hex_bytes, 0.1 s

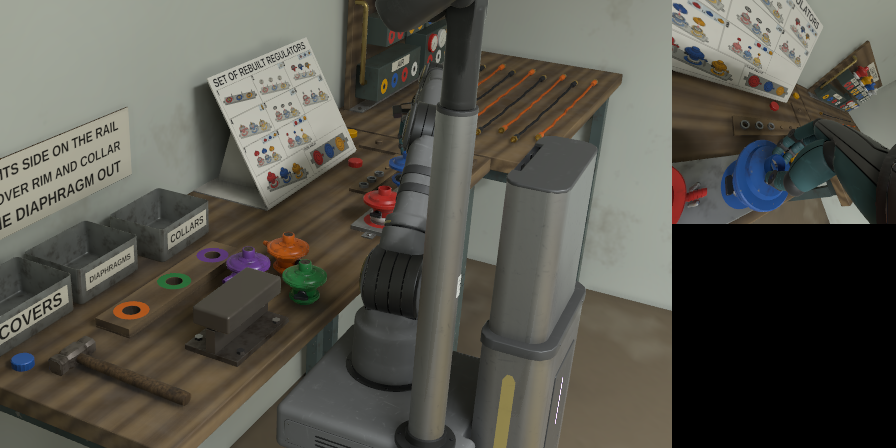R 184 727 1924, 0 100 0, -22 0 98, 18, tips 13 22 104, 21 53 105, 5 53 105. Base. Camera 850, 2 42 91, 100 -4 0

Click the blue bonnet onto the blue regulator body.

7F780A80F7FE7FD80BF49800800800800800800800800800800800800
